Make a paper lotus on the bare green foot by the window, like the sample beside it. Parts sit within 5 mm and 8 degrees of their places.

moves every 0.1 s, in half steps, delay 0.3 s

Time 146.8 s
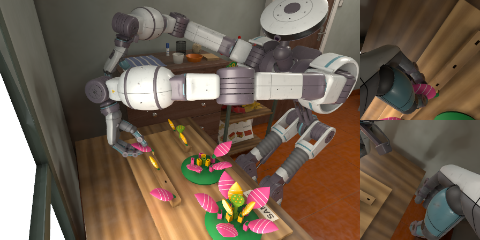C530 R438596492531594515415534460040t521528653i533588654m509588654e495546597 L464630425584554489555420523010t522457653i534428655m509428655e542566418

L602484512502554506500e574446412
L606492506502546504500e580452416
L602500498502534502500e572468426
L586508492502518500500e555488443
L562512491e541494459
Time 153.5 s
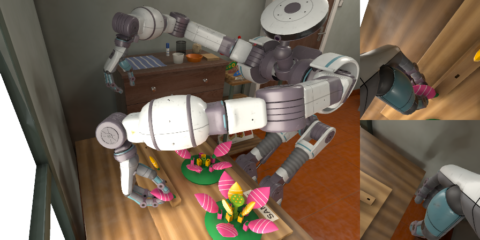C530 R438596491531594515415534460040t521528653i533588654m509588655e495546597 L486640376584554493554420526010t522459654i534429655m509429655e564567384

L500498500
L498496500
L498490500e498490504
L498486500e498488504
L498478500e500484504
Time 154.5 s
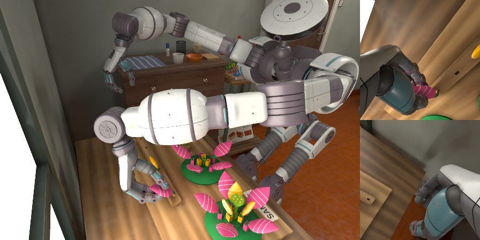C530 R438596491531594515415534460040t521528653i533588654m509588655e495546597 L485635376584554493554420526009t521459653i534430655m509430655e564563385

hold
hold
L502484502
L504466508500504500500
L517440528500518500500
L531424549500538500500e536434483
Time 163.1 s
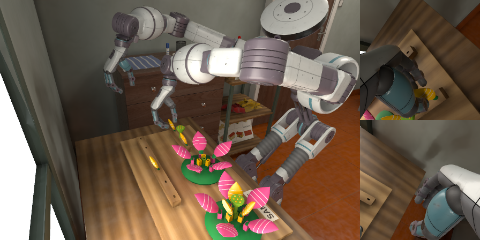C530 R438596491531594515415534460040t521528653i533588654m509588654e495546597 L489635477542590489585465540024t522465653i534421655m509420655e555543405

L500500500t500495500i500506500m500506500
Lt500495500i500506500m500506500
Lt500498499i500502499m500501499
hold
hold
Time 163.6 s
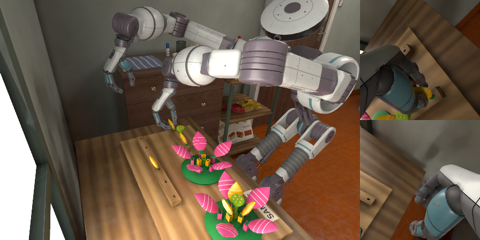C530 R438596491531594515415534460040t521528653i533588654m509588654e495546597 L490637478542590489585465540009t522458654i534430655m509429655e555544405

L500498498
L498496498
L498490500
L500484500
L500478500
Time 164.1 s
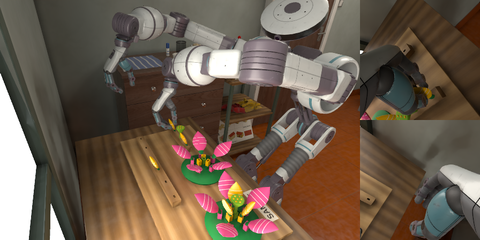C530 R438596491531594515415534460040t521528653i533588654m509588654e495546597 L490637478542590489585465540008t522458653i534431655m509429654e555544405

L500474500
L500474502
L500480500
L500488500
L500496500
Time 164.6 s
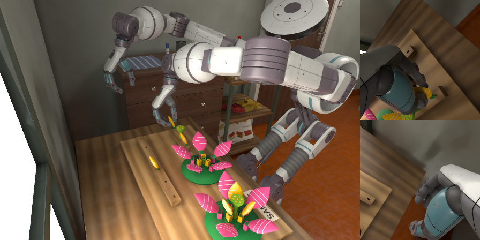C530 R438596491531594515415534460040t521528653i533588654m509588655e495546597 L490633477542590489585465540008t522458653i534431655m509429654e556542404

hold
hold
L500484498
L504464496500502500500e512478498
L512432486500512500500e528468481
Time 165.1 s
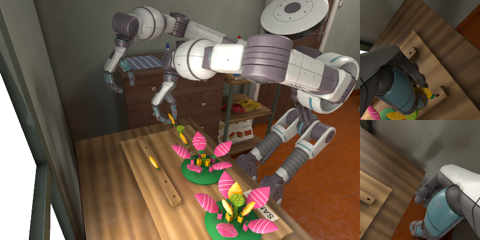C530 R438596491531594515415534460040t521528653i533588654m509588655e495546597 L490630478542590489585465540008t522458653i534431654m509429654e556541404

L523412473500528500500e539486453
L535416455498552502500e552502427
L547442443498572500500e566508412
L549466441498582500500e574508412
L549482443498582500500e578520410
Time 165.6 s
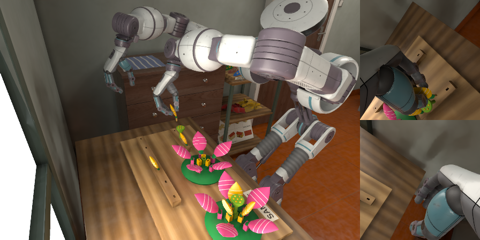C530 R438596492531594515415534460040t521528653i533588654m509588654e495546597 L493615474540590483590466528008t522458653i534431654m509429654e561537400

L549494443498582500500e580530412
L549500441500582500500e584542412
L549506441500584500500e586550416
L551512439500584500500e588556422
L551518437500582500500e590560428
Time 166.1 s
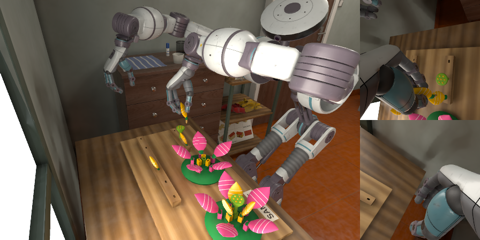C530 R438596492531594515415534460040t521528653i533588654m509588654e495546597 L504608458517590459586467462008t522458653i534431654m509429654e580541378

L551522435500582500500e594564432
L550528433502580500500e593566442
L550532431502576500500e591566450
L547536435502564500500e581554462
L539540443500548498500
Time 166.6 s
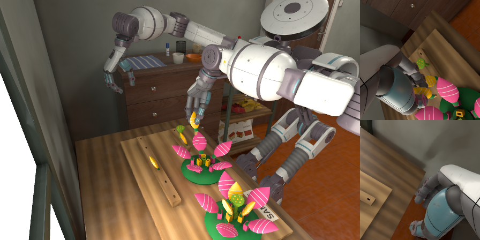C530 R438596491531594515415534460040t521528653i533588654m509588655e495546597 L515611444486590458544467416008t522458653i534431654m509429654e603555358

L525540463500526498500
L512534482
L502520496
L500508500
hold
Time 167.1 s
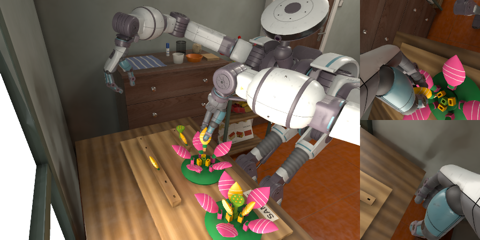C530 R439596491531594515415534460040t521528653i533588654m509588654e495546597 L525621429467590471498469405008t522458653i534431654m509429654e623568349

hold
L500506500500500498500
L498510500502500498500
L496510502
L496506502
L498506500
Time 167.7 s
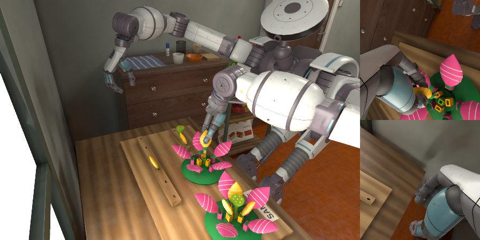C530 R439596491531594515415534460040t521528653i533588654m509588654e495546597 L525623429468590471498469405008t522458653i534431654m509429654e623569349

L500506500
L500508500
L500510500
L500514498502500500500
L500516498
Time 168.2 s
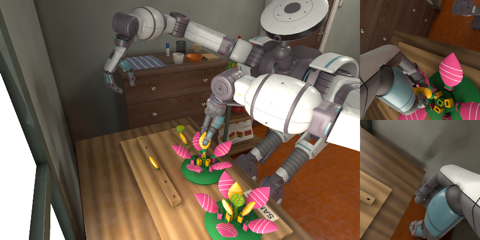C530 R438596492531594515415534460040t521528653i533588654m509588654e495546597 L525625429468591472498469405008t522458653i534431654m509429654e622571349

L502516498
L502512500
hold
hold
hold
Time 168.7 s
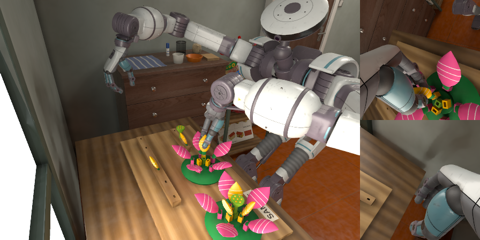C530 R438596491531594515415534460040t521528653i533588654m509588654e495546597 L525629429468591472498470405008t522458653i534431654m509429654e623573348

L500498500t500499500
L500496502t499500500i500501500
L500494502t500501500i500499500m500499500
L500492502t500501500
L500488504t500501500i500498500m500498500
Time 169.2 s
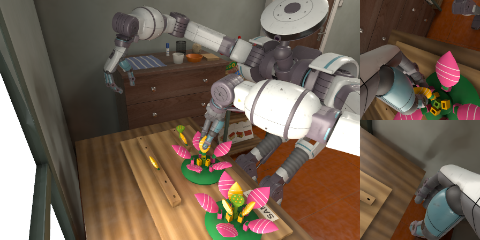C530 R438596491531594515415534460040t521528653i533588654m509588655e495546597 L525629429468591472498470405008t522458653i534431654m509429654e623573348

L500484506t500502500i500498500m500498500e496488502
L502478508t500505500i500494500m500494500e498480502
L502470510t500508500i500489500m500490500
L502452512t500511500i500487500m500488500
L502432508500496498500t500510500i500488500m500489500
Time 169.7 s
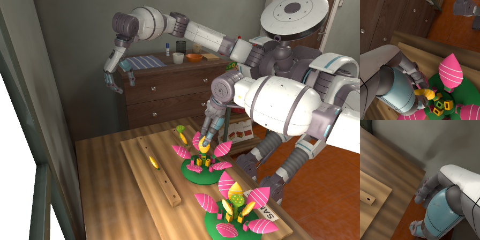C530 R438596491531594515415534460040t521528653i533588654m509588655e495546597 L525626430468591472498470405012t521460653i534429654m509427654e622572348

L503412478500478496500t500506500e514460502
R502500500 L505404444500456494500t500502500e534452499
R512498492 L506418418500436492500e548454497
R526496479502498500500 L504442410502424488500e542468497
R549506459506498502500 L502462406504420488500e540478497
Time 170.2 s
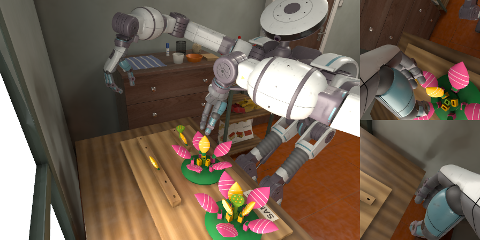C530 R438596492531594515415534460040t521528653i533588654m509588655e495547597 L526610428473591469507470405040t521472653i534413654m509412654e622565349

R573518438508496504500 L500472406504418490500e538482497
R592530426512494506500 L502478404504418490500e536486497
R600534420514494506500 L504482404506418490500e534490497
R602540420514494506500 L504486400508418492500e534494497
R602544420512496504500 L504492398508418494500e534496497
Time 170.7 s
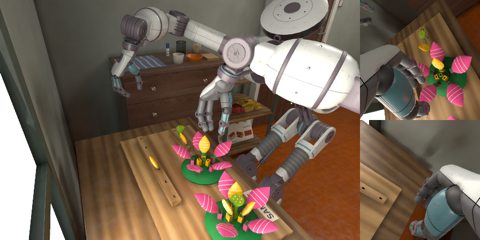C530 R448597484529594518415534460040t521528653i533588654m509588654e495544593 L528597407503593464558469425040t521473653i534412654m509412654e633557349

R602548422512496504500 L504494398508418496500
R600548422512494506500 L506496398508420498500
R596550426512494506500e496490400 L508500394510420498500
R590552432510496504500e502486402 L509504392510424500500
R579552444508496504500e502494418 L510506400508436502500
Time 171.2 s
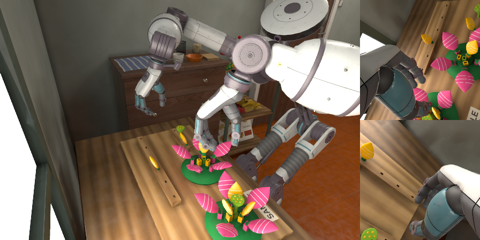C530 R476609462523592532415535460040t521528653i533588654m509588655e492539573 L530594380532594488594467488040t521473653i534412654m509412654e642555348

R561546461 L510508414504450502500
R540538479502500500500 L507512438502470500500
R522530491 L503512462500486500500
R508516498 L500508482
R502506500 L500504494
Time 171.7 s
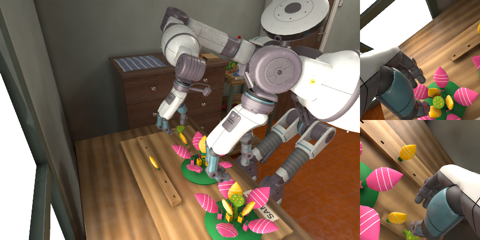C530 R496621448518590539415534459040t521528653i533588654m509588654e492538551 L533595356531594514586466538040t521473653i534412654m509412654e649558347

L500502500498502500500
hold
R500502500t500503500i500499500m500498500
R506518502t500507500i500496500m500495500 L500500500
R512534506
